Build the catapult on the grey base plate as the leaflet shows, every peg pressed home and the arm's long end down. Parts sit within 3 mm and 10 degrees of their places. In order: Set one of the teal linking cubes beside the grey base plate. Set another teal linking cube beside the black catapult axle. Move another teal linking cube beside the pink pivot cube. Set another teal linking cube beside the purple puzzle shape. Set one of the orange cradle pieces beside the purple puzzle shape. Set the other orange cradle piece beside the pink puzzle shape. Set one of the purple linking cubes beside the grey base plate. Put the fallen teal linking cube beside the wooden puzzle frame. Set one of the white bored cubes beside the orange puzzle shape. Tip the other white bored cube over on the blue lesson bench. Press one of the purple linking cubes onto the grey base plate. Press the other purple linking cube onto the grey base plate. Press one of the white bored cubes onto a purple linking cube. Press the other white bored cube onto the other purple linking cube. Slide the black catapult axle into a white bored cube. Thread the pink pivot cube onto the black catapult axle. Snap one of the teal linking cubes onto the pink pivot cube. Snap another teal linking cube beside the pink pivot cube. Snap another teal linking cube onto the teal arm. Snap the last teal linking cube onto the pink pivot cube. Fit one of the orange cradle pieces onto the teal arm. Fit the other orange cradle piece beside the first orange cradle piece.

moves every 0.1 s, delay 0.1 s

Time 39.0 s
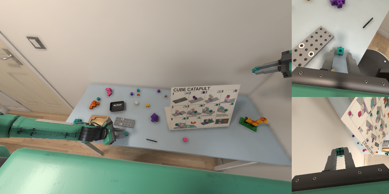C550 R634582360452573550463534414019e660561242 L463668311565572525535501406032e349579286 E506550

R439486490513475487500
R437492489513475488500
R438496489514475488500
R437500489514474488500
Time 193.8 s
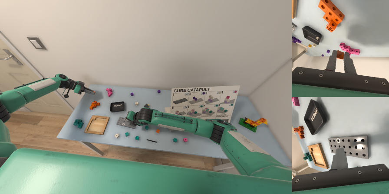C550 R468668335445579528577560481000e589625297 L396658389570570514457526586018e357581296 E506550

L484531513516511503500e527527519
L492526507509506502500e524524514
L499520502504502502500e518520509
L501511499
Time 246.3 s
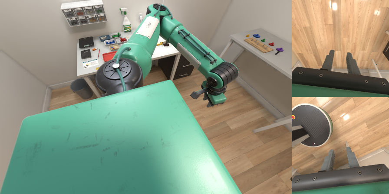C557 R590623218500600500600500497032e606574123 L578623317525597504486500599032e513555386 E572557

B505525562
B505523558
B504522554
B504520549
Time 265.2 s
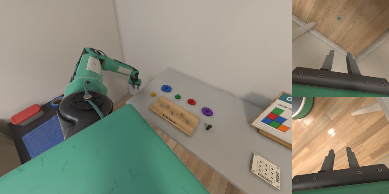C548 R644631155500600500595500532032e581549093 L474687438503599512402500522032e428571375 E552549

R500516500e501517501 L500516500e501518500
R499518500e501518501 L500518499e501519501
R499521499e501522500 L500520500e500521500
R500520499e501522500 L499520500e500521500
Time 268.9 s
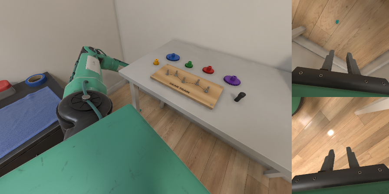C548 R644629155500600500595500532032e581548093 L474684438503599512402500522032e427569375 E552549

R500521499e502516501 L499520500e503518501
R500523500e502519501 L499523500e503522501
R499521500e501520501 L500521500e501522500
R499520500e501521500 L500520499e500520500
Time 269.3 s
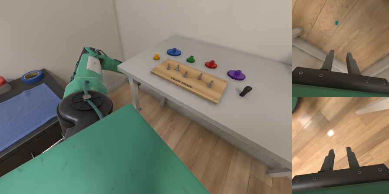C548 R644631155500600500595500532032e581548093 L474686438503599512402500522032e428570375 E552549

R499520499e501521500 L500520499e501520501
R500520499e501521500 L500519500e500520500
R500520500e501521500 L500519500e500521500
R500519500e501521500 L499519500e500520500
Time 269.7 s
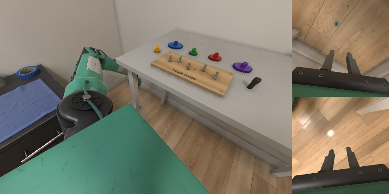C548 R644631155500600500595500532032e581547093 L474686438503599512402500522032e428570375 E552549

R500519500e501520500 L499520500e501520500
R499517499e501518500 L500517500e500519500
R499516500e500517500 L500515499e500517500
R499516500e501517500 L500515500e500516500
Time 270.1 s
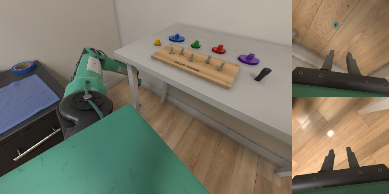C548 R644631155500600500595500532032e581548093 L474687438503599512402500522032e428571375 E552549

R500516499e501517501 L500515500e500517500
R500517499e501518500 L500516500e500518500
R500516500e501517500 L500515500e501516501
R500518500e501517501 L500518500e502518501
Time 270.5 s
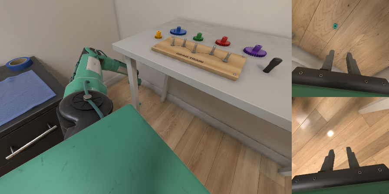C548 R644631155500600500595500532032e581548093 L474686438503599512402500522032e428571375 E552549

R499521499e501521500 L500521500e501521501
R500521500e500522500 L500521500e500523500
R500520500e500522500 L500519500e499522500
R500522500e501523500 L500521499e500522500
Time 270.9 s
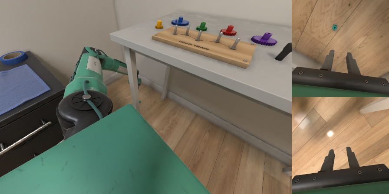C548 R644630155500600500595500532032e581547093 L474686438503599512402500522032e428570375 E552549

R499521499e501522500 L500520500e500521500
R500519500e500520500 L500519500e500520500
R500519500e500521500 L499520500e500521500
R500521500e501522500 L500521500e500523500
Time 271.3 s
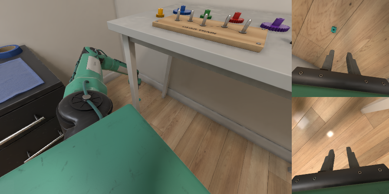C548 R644630155500600500595500532032e581547093 L474686438503599512402500522032e428570375 E552549

R499521499e500521500 L500520500e500521500
R500519500e500522500 L500519499e500520500
R500517500e500522500 L500516500e498520500
R500513500e499519500 L500512500e497517499
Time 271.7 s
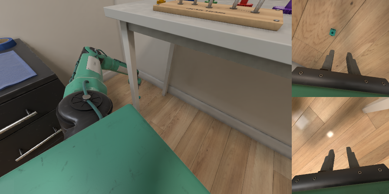C548 R644630155500600500595500532032e581547093 L474685438503599512402500522032e428570375 E552549

R499509499e499513500 L500508500e500510500
R500504499 L500504500e501504500
Le501502500
R500501500
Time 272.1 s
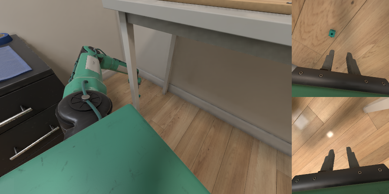C548 R644628155500600500595500532032e580549093 L474684438503599512402500522032e427570375 E552549

hold
hold
L501501498
L505507492501503500500
L511514485501506500500
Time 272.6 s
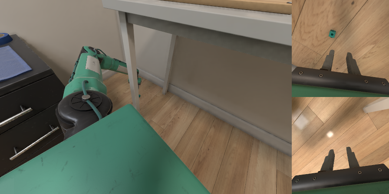C548 R644629155500600500595500532032e581549093 L474685437503599513403500522032e427570375 E552549

L515521481501507500500
L515524482501507500500
L510524488500505500500
L505520496500503500500
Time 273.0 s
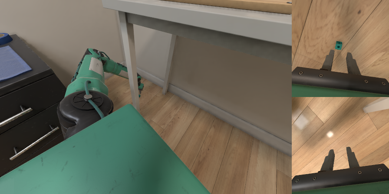C548 R644629155500600500595500532032e581549093 L480694429504599513405500532032e430573376 E552549

L502512500
hold
hold
hold
hold
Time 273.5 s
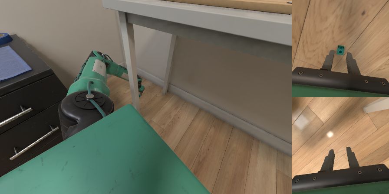C548 R644629155500600500595500532032e581549093 L481699429504599513406499534032e433576376 E552549

hold
hold
L500499501
hold
L500499501
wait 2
L500508500
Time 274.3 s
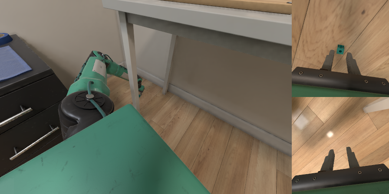C548 R644629155500600500595500532032e581549093 L481699430504599513406499534032e434576376 E552549

L501517500500499501500
L501518501
L500513502500500500500
L500507501
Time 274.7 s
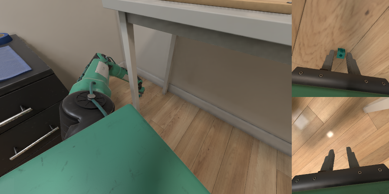C548 R644629155500600500595500532032e581549093 L481703430503599513406499533032e437580376 E552549

hold
hold
hold
L500499500500500500468
hold
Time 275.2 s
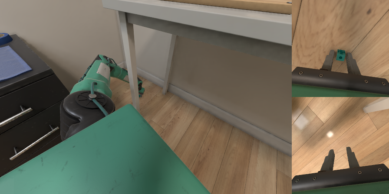C548 R644629155500600500595500532032e581549093 L481706430503599513406499533032e438582376 E552549

hold
hold
L500494499
L499484498e493487501
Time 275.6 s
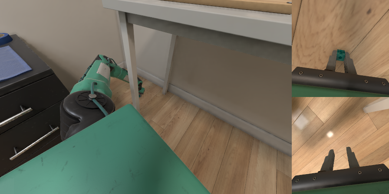C548 R644629155500600500595500532032e581549093 L481706430503599513406499533019e438582376 E552549

L497475498500499500500
L496470500
L492469506500497499500
L486469515499493499500
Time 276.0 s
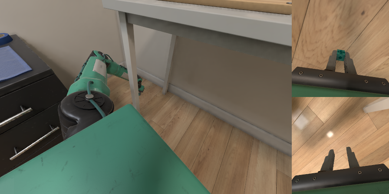C548 R644629155500600500595500532032e581549093 L481699430503599513405499532019e433575376 E552549

L485473519499492499500
L487479516499494500500
L492486510500496500500
L497493504
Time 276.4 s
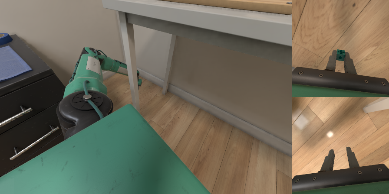C548 R644629155500600500595500532032e581549093 L475686437503599512403500523019e427571375 E552549

L499498501
hold
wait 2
R499498500 L500498500e502498501
R499495500e501495500 L500495500e502494501
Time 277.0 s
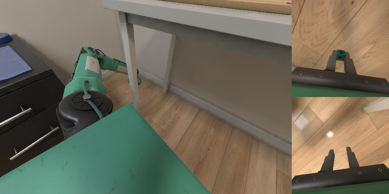C548 R644629155500600500595500532032e581549093 L474684438503599512402500522019e427571375 E552549

R500491499e501491500 L500491500e502491501
R500488499e501488501 L500488500e501488501
R500486500e501487501 L500485500e500487500
R500483500e501484500 L500482500e500483500
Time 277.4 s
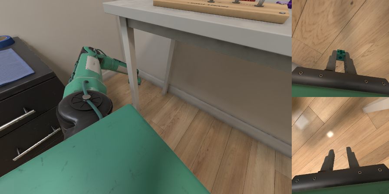C548 R644629155500600500595500532032e581548093 L474684438503599512402500522019e427570375 E552549

R500479500e501480500 L500478499e501480500
R499477500e500479500 L500477499e500479500
R500474500e500478500 L499474500e499477500
R500474499e500478500 L500474500e499478500
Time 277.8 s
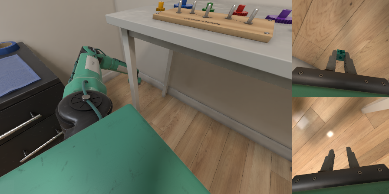C548 R644628155500600500595500532032e580549093 L474683438503599512402500522019e426570375 E552549

R499477499e500478500 L500476500e499479500
R499480500e501480500 L500480500e501481500
R500480500e501480500 L500479500e501480500
R501477500e501478500 L500476500e500478500
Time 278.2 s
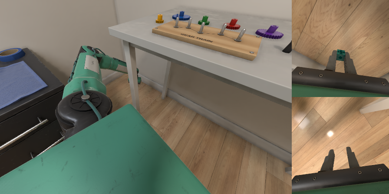C548 R644627155500600500595500532032e580548093 L474682438503599512402500522019e426570374 E552549

R500477499e501478500 L500476500e500477500
R499478500e501478500 L500478499e501478501
R499478500e501478500 L500478500e501478500
R500477500e501478500 L500477500e500478500
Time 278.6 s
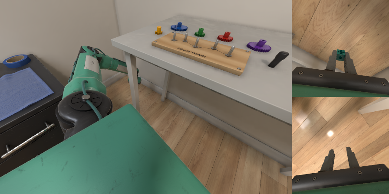C548 R644627155500600500595500532032e580549093 L474682438503599512402500522019e426569374 E552549

R500479499e501479500 L500478500e501479500
R500479499e501478500 L500478499e501479500
R500477500e501478500 L500477499e500478500
R499476500e501478500 L499476500e500477500
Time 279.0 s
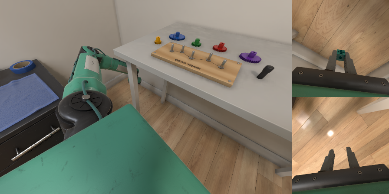C548 R644627155500600500595500532032e580549093 L474683438503599512402500522019e426570374 E552549

R499476500e500477500 L499475500e500477500
R500478499e501477500 L500477500e501478501
R500478499e501478500 L500477500e501479500
R500478500e501479500 L500478500e501479501
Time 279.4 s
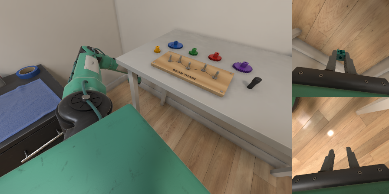C548 R644627155500600500595500532032e580547093 L474682438503599512402500522019e426568374 E552549

R499479500e501480500 L499479499e501480500
R499479500e501480500 L500479500e501480500
R500477499e501478500 L500477500e501478500
R500477499e501477500 L500476500e501478500
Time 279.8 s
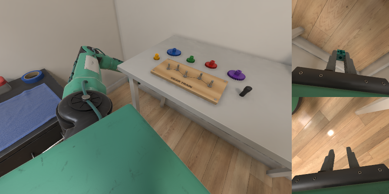C548 R644627155500600500595500532032e580549093 L474683438503599512402500522019e426570374 E552549

R500477499e501477500 L500476499e501478500
R499478500e501478501 L500478499e501478500
R499479500e501479500 L500478500e501479501
R500479500e501480500 L500478500e501480500
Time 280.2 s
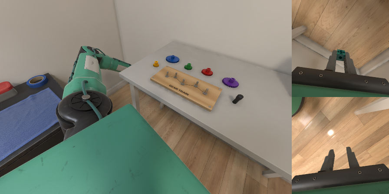C548 R644627155500600500595500532032e580548093 L474683438503599512402500522019e426570374 E552549

R500477499e501479500 L499477500e500479500
R500477499e501478500 L499477500e501478500
R499477499e501478500 L500476500e501477500
R499477500e501478500 L500476499e501478500
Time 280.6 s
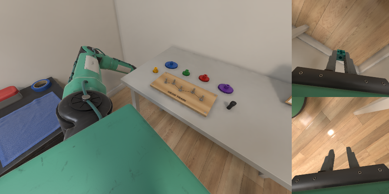C548 R644627155500600500595500532032e580547093 L474683438503599512402500522019e426568374 E552549

R500478500e501478501 L500477499e501478500
R500479499e501479501 L499479499e502479501
R499479499e501480500 L500479500e501480500
R499479500e501479500 L500479500e502480500
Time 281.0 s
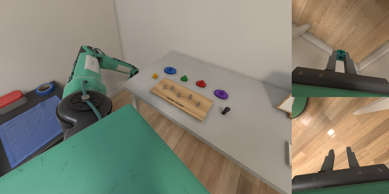C548 R644627155500600500595500532032e580548093 L474682438503599512402500522019e426569374 E552549

R500482500e502478501 L499482500e503480501
R500486499e502481501 L500485499e503484501
R500489499e501487500 L500488499e502488500
R500491500e501491500 L500491500e502490500
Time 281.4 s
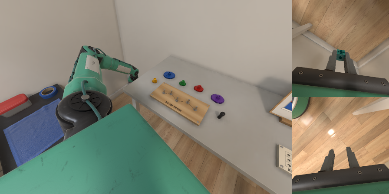C548 R644628155500600500595500532032e580548093 L474684438503599512402500522019e426570375 E552549

R499495500 L500494500
R499497500
hold
hold
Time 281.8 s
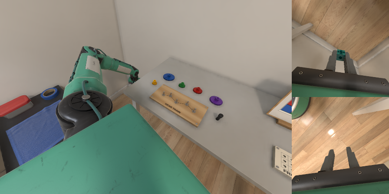C548 R644629155500600500595500532032e580549093 L474684438503599512402500522019e427570375 E552549

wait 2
R500496499e501496500 L499495500e501497501
R500491499e501492500 L499491500e501492500
R499487499e501488500 L500487499e501488500
R499483500e501483501 L500483499e501484500
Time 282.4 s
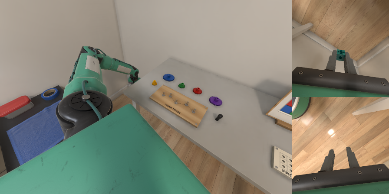C548 R644629155500600500595500532032e580549093 L474684438503599512402500522019e427570375 E552549

R500480500e501480501 L500479500e500481500
R500476499e500481500 L499475500e498479500
R499475499e499481499 L499474499e498479499
R499476499e500480500 L500475499e499479500
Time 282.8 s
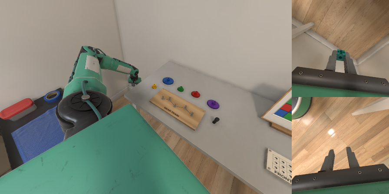C548 R644628155500600500595500532032e580548093 L474683438503599512402500522019e426569374 E552549

R499480499e501481501 L500480499e501481500
R500481500e502482501 L500481500e501482500
R500479500e501481501 L499479500e501481500
R499480499e501480500 L499480499e501480500
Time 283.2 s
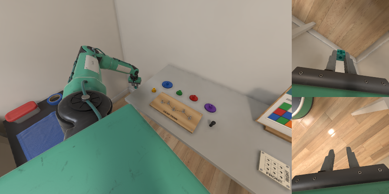C548 R644627155500600500595500532032e580548093 L474682438503599512402500522019e426569374 E552549

R499478499e501479500 L500478499e501479500
R500477499e501478501 L500476500e501478500
R500479499e501478501 L499478500e501479500
R499481500e501480501 L499480499e501481500
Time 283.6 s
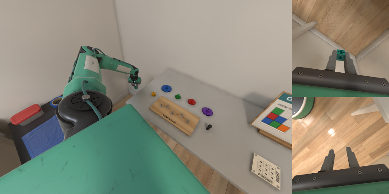C548 R644627155500600500595500532032e580547093 L474682438503599512402500522019e426568374 E552549

R499479500e501481500 L500478499e501480500
R499477499e501479500 L500477500e501479500
R499477499e501478500 L499477500e501478501
R500479499e501480501 L500479499e501480500
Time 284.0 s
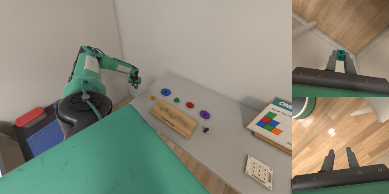C548 R644627155500600500595500532032e580549093 L474682438503599512402500522019e426570374 E552549

R500481499e502481501 L500480499e501481500
R500479500e501480500 L499478499e501480500
R499478500e501478501 L499477500e502478501
R499481499e501480501 L500480500e502481501
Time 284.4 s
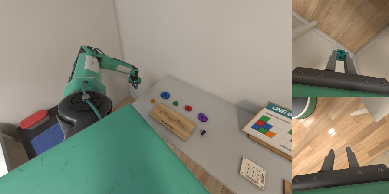C548 R644627155500600500595500532032e580549093 L474682438503599512402500522019e425569374 E552549

R499483499e501485500 L500483500e501485500
R500481499e501483500 L499482499e501483500
R500478499e501478500 L499477499e501479500
R499478499e501477501 L500476499e501477500
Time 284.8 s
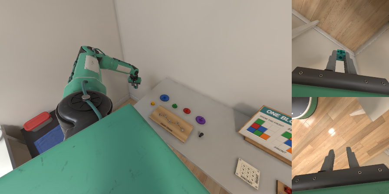C548 R644627155500600500595500532032e580549092 L474683438503599512402500522019e426570374 E552549

R499478499e501479501 L500478499e501479500
R499481500e501480501 L500481499e502482500
R499484500e503481501 L499485499e504482501
R499489499e502485501 L499489500e504487501
